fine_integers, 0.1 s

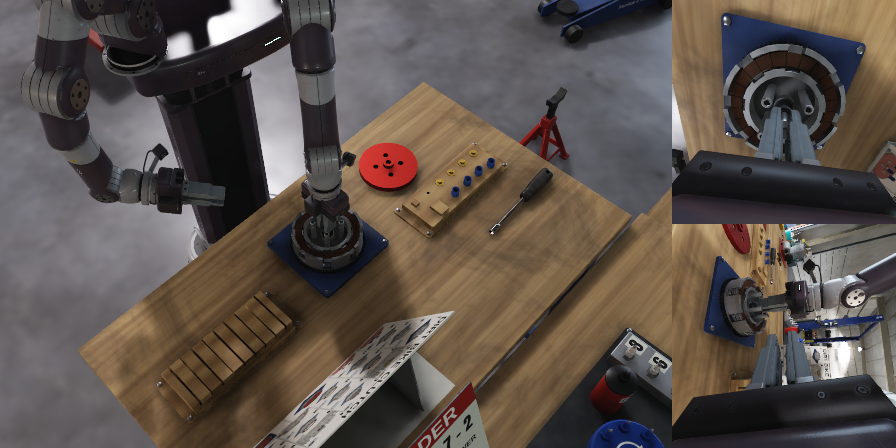R 315 -179 1039, 56 81 -19, 12 15 98, 12. L 439 2 938, -1 0 -100, 98 19 -1, 10. Base. Camera 1175 -439 2173, -48 30 -82, 56 83 -2
31509,-17887,103858,6646,20732,17104,1218,43926,175,93818,-20022,-24152,51,1041,0,0,0

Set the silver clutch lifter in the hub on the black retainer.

31491,-17884,103864,6644,20737,17098,1218,43928,109,93339,-20026,-24158,45,27,-8,2,-1
